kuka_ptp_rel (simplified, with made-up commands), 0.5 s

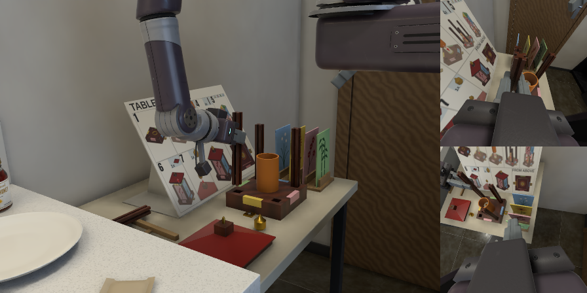R joints 26 20 44 135 -48 -53 -20, 324 -168 288, 54 40 -74, 59 -81 -1, 0. L joints 23 80 8 100 -94 -68 -9, 406 113 177, 26 -90 -36, -96 -28 -1, 17. Torso joints 910. Base. Camera -243 681 387, 75 -60 -26, -63 -78 -3

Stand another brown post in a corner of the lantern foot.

R: PTP_REL {A1 -0.08, A2 -0.02, A3 0.00, A4 0.01, A5 0.06, A6 -0.01, A7 0.02}
R: GRIP(0.5)
L: PTP_REL {A1 0.36, A2 0.35, A3 0.18, A4 -0.12, A5 -0.15, A6 -0.33, A7 -0.27}
L: GRIP(0.1)
